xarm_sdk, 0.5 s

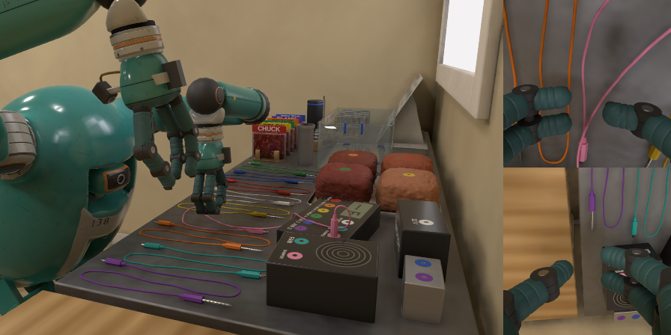R 527 -332 205, 20 7 -98, -5 100 6, 22, tips 0 -20 146, 12 19 147, -12 19 147. L 447 -57 39, 8 -5 -100, -9 99 -5, 22, tips 0 20 130, 12 -19 130, -12 -19 131. Base. Camera 803 -780 346, -34 90 -26, 94 35 -1
right.set_servo_cartesian([527.0, -331.8, 204.6, 176.4, 12.0, -178.2])
right.set_gripper_position(150)
right.move_thumb(0.0, -20.5, 145.7)
right.move_index(11.5, 19.0, 146.5)
right.move_middle(-11.5, 19.0, 146.5)
left.set_servo_cartesian([447.0, -56.7, 38.9, -176.9, 4.1, -174.8])
left.set_gripper_position(148)
left.move_thumb(0.0, 20.1, 129.5)
left.move_index(11.5, -19.2, 130.4)
left.move_middle(-11.5, -18.9, 130.6)
base.move(0.0, 0.0, 0.0)

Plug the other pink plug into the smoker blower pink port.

right.set_servo_cartesian([527.0, -331.9, 204.7, 176.4, 12.0, -178.2])
right.set_gripper_position(148)
right.move_thumb(0.0, -20.4, 145.7)
right.move_index(11.5, 18.6, 146.9)
right.move_middle(-11.5, 18.6, 146.9)
left.set_servo_cartesian([415.8, -53.2, 32.6, -174.0, 3.9, -174.7])
left.move_thumb(0.0, 20.0, 129.6)
left.move_index(11.5, -19.0, 130.3)
left.move_middle(-11.5, -18.7, 130.6)
base.move(-0.2, 0.1, 0.0)
